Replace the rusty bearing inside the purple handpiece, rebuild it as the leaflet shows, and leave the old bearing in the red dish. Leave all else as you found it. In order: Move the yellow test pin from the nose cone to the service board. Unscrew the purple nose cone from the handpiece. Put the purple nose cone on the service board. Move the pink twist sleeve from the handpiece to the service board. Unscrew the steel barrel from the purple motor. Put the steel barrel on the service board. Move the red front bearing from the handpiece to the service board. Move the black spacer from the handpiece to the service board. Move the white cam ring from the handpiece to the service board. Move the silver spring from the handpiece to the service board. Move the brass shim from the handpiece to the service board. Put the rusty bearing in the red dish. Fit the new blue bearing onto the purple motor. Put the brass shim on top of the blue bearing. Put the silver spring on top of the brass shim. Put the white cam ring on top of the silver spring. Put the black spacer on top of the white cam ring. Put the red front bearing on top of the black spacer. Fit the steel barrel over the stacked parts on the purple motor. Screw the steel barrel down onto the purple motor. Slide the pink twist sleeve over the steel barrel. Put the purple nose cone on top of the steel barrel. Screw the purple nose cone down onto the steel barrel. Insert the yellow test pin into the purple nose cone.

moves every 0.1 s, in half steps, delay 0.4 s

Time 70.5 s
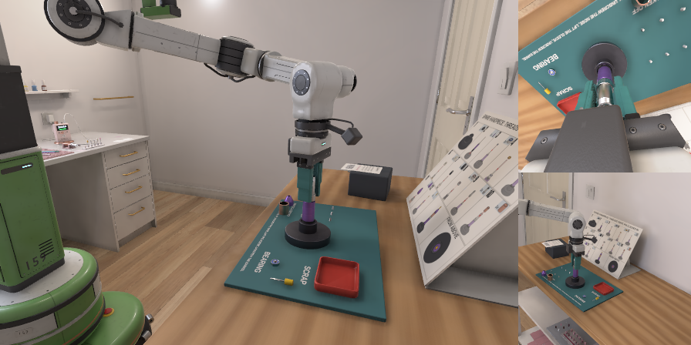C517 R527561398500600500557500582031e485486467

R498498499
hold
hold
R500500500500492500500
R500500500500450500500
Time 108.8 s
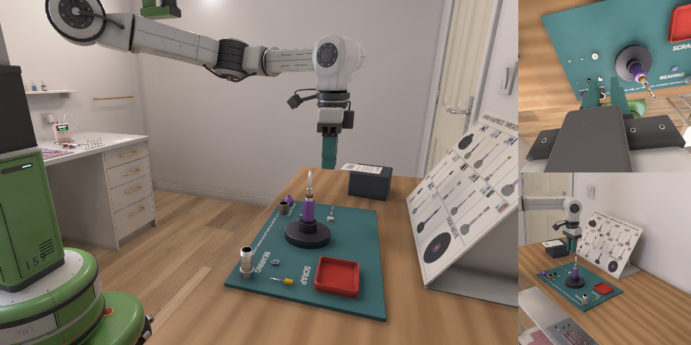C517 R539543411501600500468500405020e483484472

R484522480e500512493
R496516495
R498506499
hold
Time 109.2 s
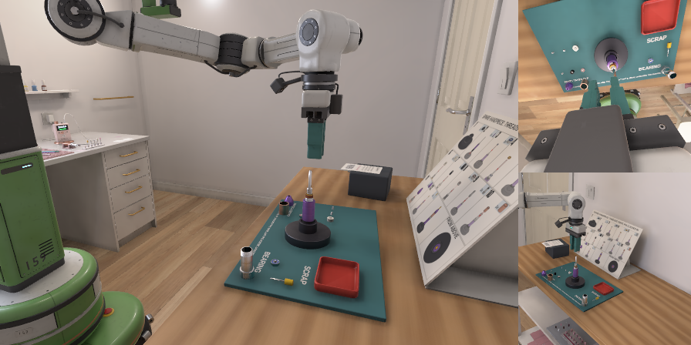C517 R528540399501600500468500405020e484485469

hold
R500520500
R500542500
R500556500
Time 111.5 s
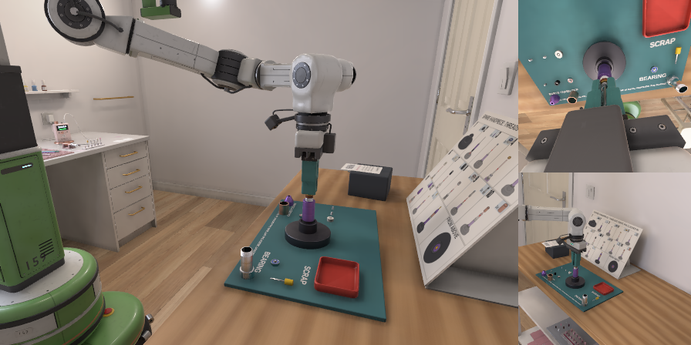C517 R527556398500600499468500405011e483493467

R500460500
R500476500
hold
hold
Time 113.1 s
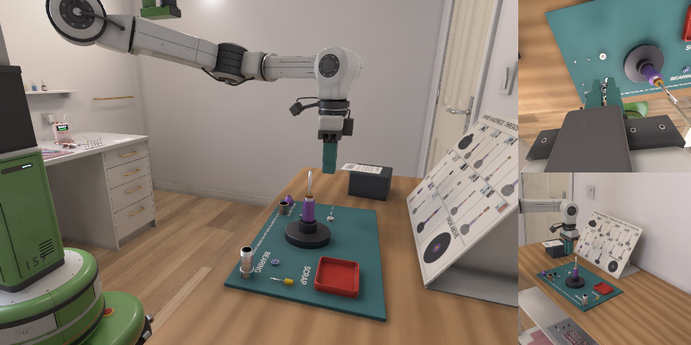C517 R545559423500600499468499405011e481491474

R504556505
R502554501
R500548500
R498528499
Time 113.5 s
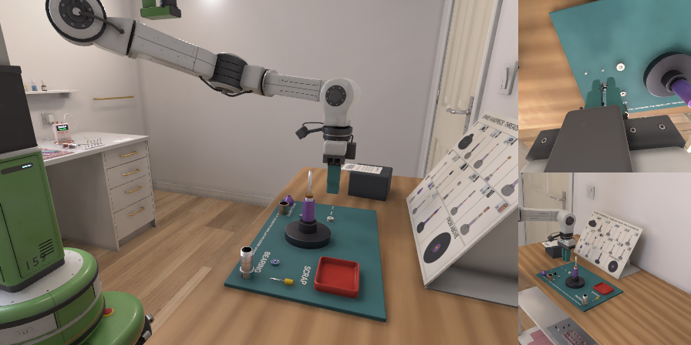C517 R547571426500600500468500405011e480497471

hold
hold
hold
hold
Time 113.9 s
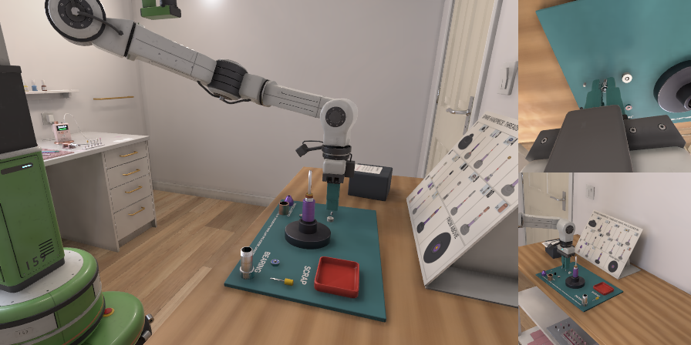C517 R548581426500600500468500405011e479501468

R500504500
R502508501
R500512500
R500512500
R498508499
hold
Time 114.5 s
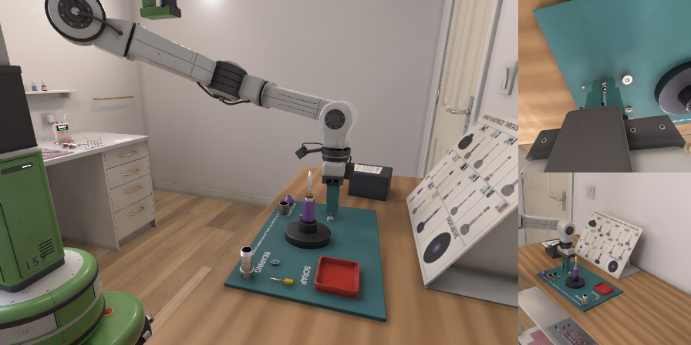C517 R548581426500600500468500405011e479502468

hold
R500500500
R500500500500498500509
hold
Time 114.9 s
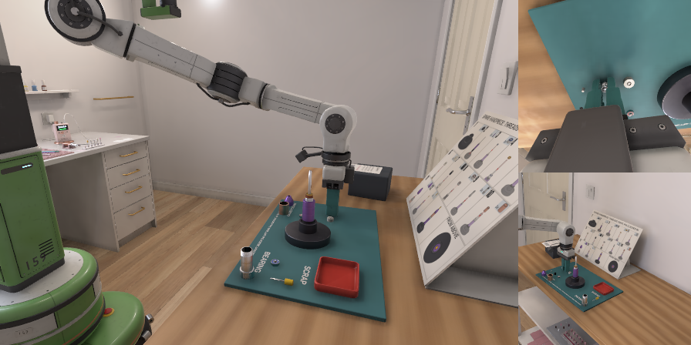C517 R548583426501600500468500405011e479502467

R500500500500500500500
hold
hold
hold
hold
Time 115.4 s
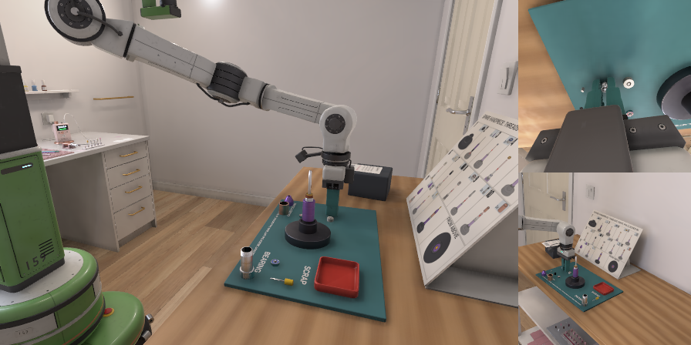C517 R548583426500600500469500405011e479502467

hold
R500472500500500500504
R498442499
R497418498500494500500
R494410494502486501500e508456524
R489404484502484501500e509452520
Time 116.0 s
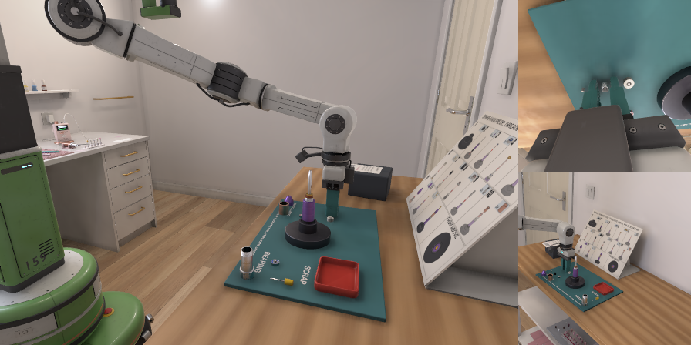C517 R548583426500600500469500405020e479502468

R481402474499484502500e508454517
R477404469499482502500
R475408465499482502500
R469420456500484500500
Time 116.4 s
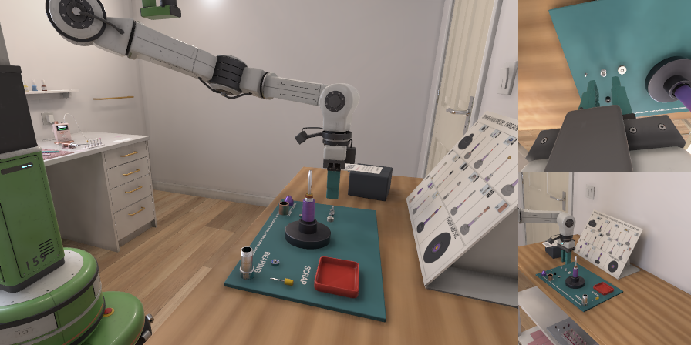C517 R547566425501600500475500403024e480493473

R461438446500484500500
R452462434502484501500e512482481
R448482426501484503500
R452496431499484502500
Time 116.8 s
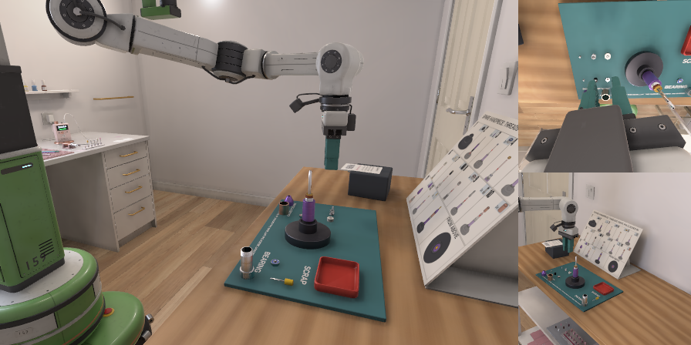C517 R542546418500600500487500401024e482486475

R458506442499484502500
R475516465500488500500
R487522482500492500500
R498516496
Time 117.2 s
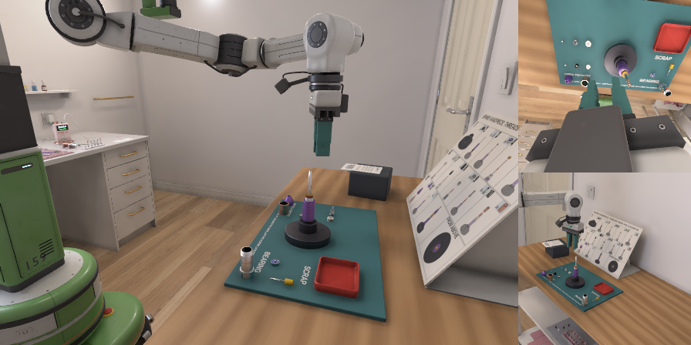C517 R532539404500600500499500400024e484484470

R498506499
hold
hold
R500522500
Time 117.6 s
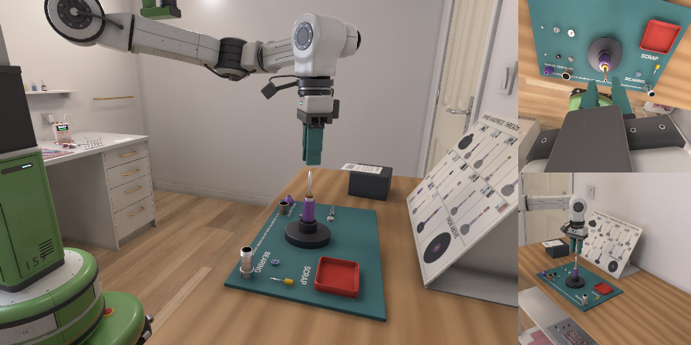C517 R527542398500600500507500400024e484487468

R500546500
R500560500e492526497
R499560502e492524497
R500548500e494520498
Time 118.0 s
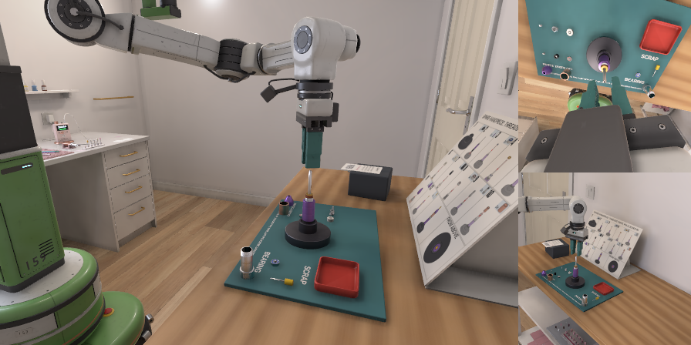C517 R527544398500600500507500400024e484488468

R500534500
R500516500
hold
hold
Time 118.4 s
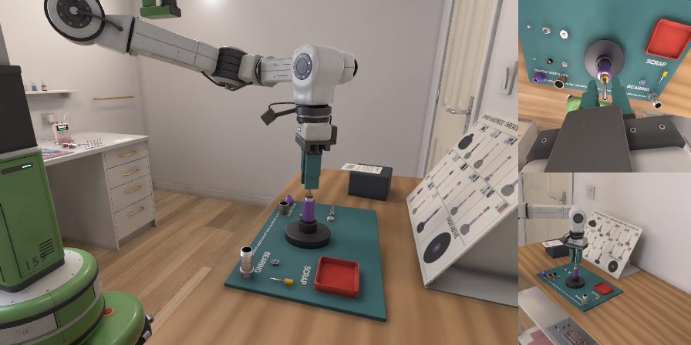C517 R527556398500600500507500400024e482494467

hold
R500498500500500500491
hold
hold
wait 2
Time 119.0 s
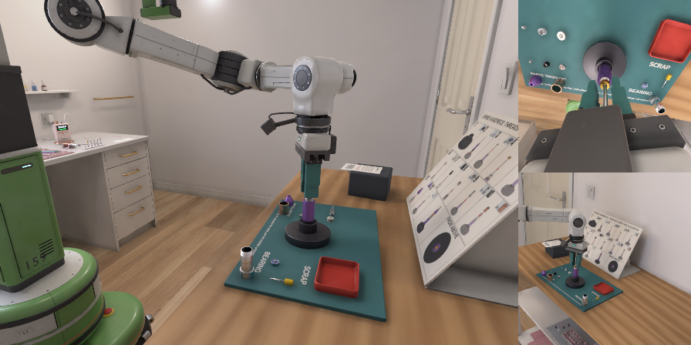C517 R527559398500600500507500400024e482495467

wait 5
R500502500
R500504500
hold
hold
R498502499500500500496
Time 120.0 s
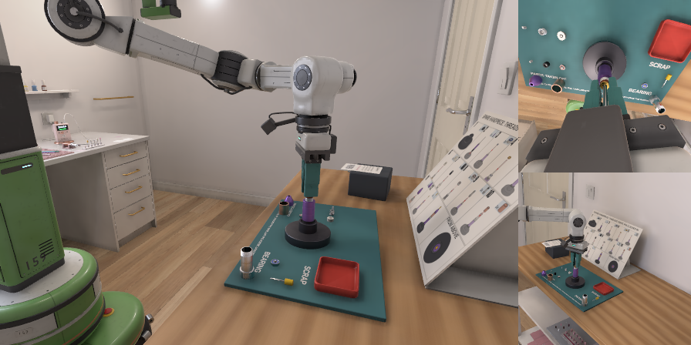C517 R528559398500600500507500400015e482495467

hold
R498502499500500500496
hold
hold
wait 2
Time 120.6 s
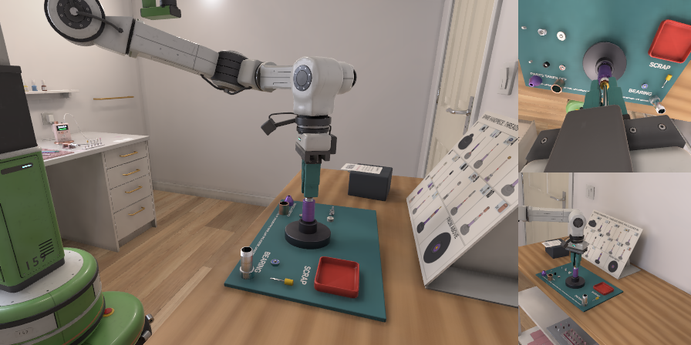C517 R528559398500600500507500400014e482495467

hold
R500482500
R500460500
R499446502
R499446502
R500448500
R498454499e506474502
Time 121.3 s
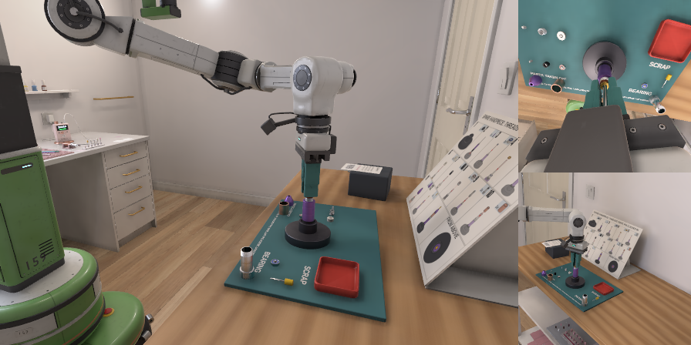C517 R528556398500600500507500400014e483493467

R498474499e503482502
R502490501e502490501
hold
hold
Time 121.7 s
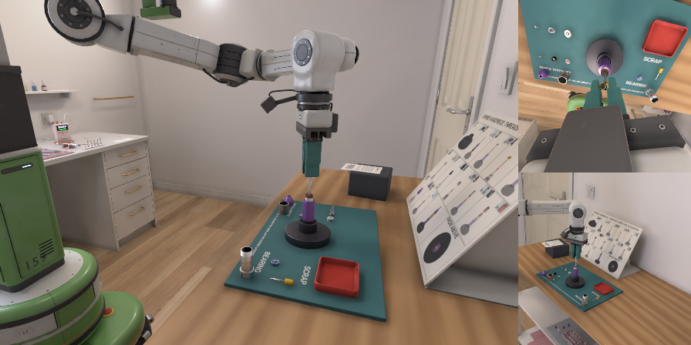C517 R527545398500600500507500400014e484488468

R503502528500506500500
R507504559500510500500
R512508586500514500500
R513514594500514500500e471504564
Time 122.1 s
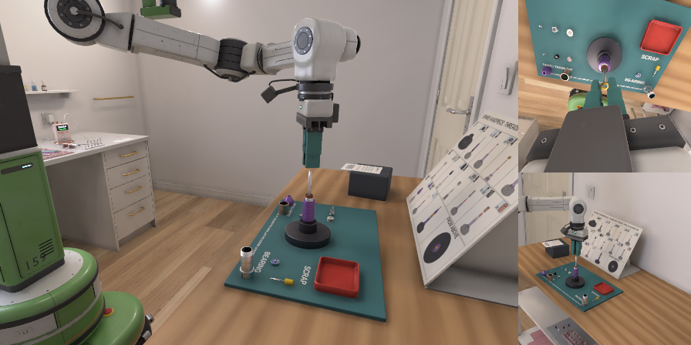C517 R528543398500600500507500400014e484487468

R514528597500514500500e466508564
R513540591500514500500e468514553
R513556584500514500500e467524543
R511564579500514500500e470524535
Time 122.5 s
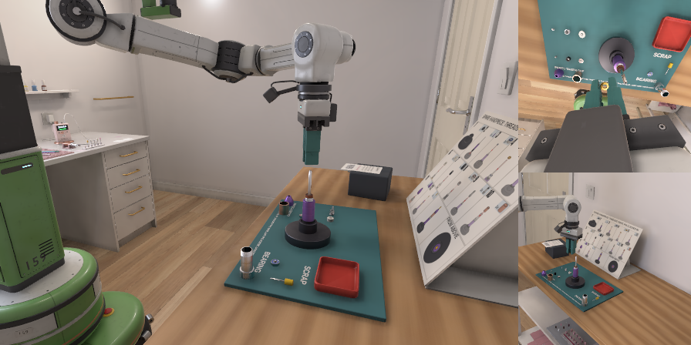C517 R529545411500600500499500400014e479488479

R510568566500514500500
R508568550500514500500
R503562533501514498500
R501554520501514498500
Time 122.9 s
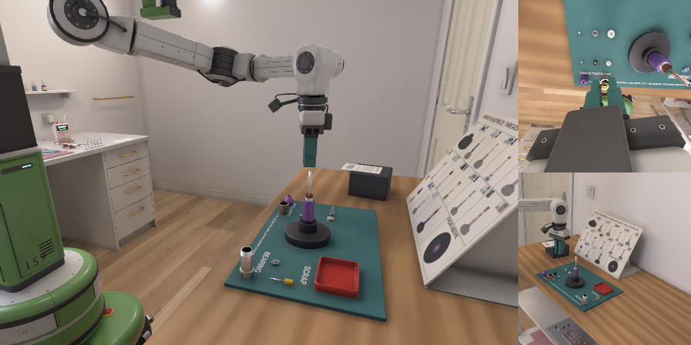C517 R532554430500600500489500401014e473492489

R502550508500516500500
R501552506500514500500
R501550503501510498500
R500544500501506498500
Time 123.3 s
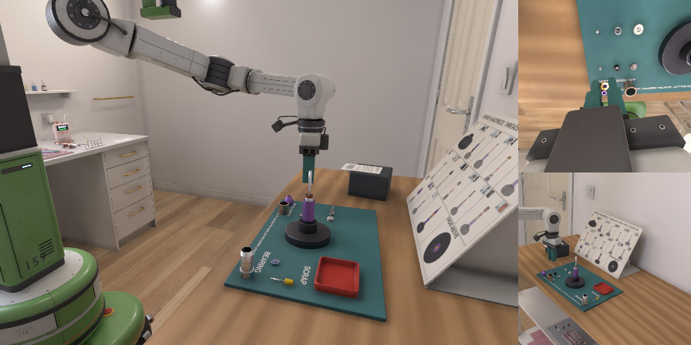C517 R534568439500600500478500402014e469498490

R499526497500504500500
R498510499
hold
hold
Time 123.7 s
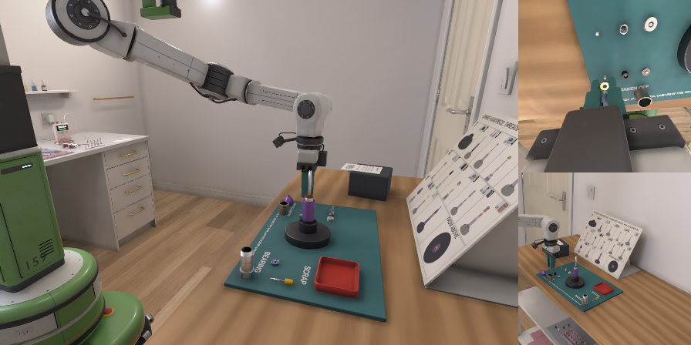C517 R534579440500600500470500405014e468503488

R502504501
R502508501e503496499
R500512500
R499510502
R500508500
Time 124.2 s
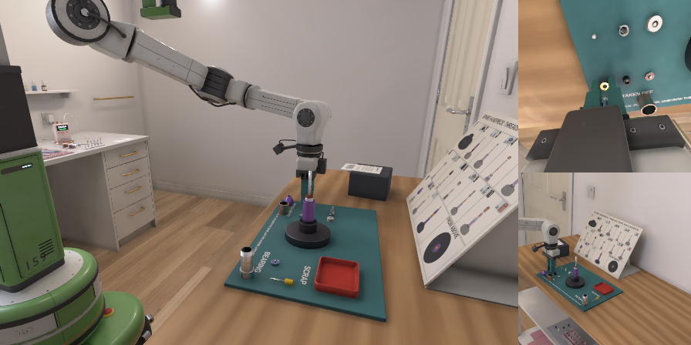C517 R534581440500600500468500405014e468504487

hold
hold
R498500499500500500511
hold
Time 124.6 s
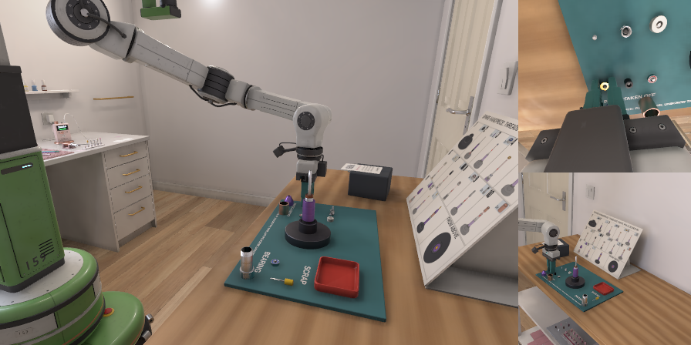C517 R534584440500600500469500405014e468504487

hold
R500500500
hold
hold
R500468500
